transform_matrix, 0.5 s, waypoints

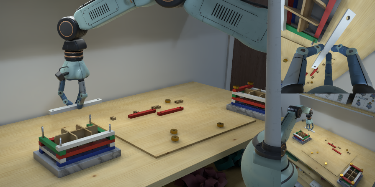R 595 282 140, 1 -1 -100, 100 -2 1, 19, tips 0 -21 147, 13 9 145, -13 9 145. Base. Camera -402 884 514, 71 -64 -28, -66 -75 1
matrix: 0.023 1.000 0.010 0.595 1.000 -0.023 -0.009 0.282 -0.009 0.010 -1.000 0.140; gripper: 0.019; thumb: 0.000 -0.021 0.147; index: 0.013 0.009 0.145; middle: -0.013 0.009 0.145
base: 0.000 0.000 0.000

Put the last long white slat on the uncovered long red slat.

matrix: 0.023 1.000 0.002 0.571 1.000 -0.023 -0.001 0.346 -0.001 0.002 -1.000 0.134; gripper: 0.005; thumb: 0.000 -0.016 0.145; index: 0.012 0.005 0.144; middle: -0.012 0.005 0.144
